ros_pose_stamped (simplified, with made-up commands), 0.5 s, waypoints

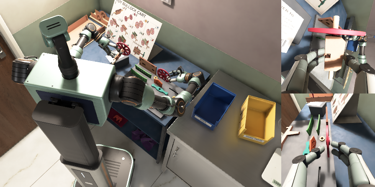R 555 -375 98, 39 72 -57, 88 -47 0, 16, tips 0 -18 145, 12 15 147, -12 16 147. L 592 -1 181, -17 -78 -61, -13 -59 79, 42, tips 0 45 146, 12 -14 146, -12 -14 146. Base. Camera -459 -390 1367, 54 12 -83, 21 -98 0
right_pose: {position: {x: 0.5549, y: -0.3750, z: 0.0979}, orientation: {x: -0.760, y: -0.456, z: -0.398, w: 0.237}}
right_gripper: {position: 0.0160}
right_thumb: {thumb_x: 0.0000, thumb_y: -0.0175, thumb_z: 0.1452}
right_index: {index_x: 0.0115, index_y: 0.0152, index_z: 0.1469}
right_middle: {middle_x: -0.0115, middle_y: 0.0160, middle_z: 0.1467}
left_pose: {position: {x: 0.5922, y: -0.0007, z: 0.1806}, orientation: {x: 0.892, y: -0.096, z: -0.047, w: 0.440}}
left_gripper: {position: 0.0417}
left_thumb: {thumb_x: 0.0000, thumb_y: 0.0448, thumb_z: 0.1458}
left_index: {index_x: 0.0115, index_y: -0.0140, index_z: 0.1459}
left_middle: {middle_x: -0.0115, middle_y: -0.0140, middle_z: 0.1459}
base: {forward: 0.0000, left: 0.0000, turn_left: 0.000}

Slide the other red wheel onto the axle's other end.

right_pose: {position: {x: 0.5546, y: -0.3752, z: 0.0977}, orientation: {x: -0.760, y: -0.457, z: -0.398, w: 0.236}}
right_gripper: {position: 0.0000}
right_thumb: {thumb_x: 0.0000, thumb_y: -0.0099, thumb_z: 0.1452}
right_index: {index_x: 0.0115, index_y: 0.0048, index_z: 0.1470}
right_middle: {middle_x: -0.0115, middle_y: 0.0066, middle_z: 0.1467}
left_pose: {position: {x: 0.5920, y: -0.0008, z: 0.1811}, orientation: {x: 0.892, y: -0.096, z: -0.047, w: 0.440}}
left_gripper: {position: 0.0269}
left_thumb: {thumb_x: 0.0000, thumb_y: 0.0212, thumb_z: 0.1419}
left_index: {index_x: 0.0115, index_y: 0.0024, index_z: 0.1388}
left_middle: {middle_x: -0.0115, middle_y: 0.0023, middle_z: 0.1389}
base: {forward: -0.0001, left: -0.0001, turn_left: 0.000}
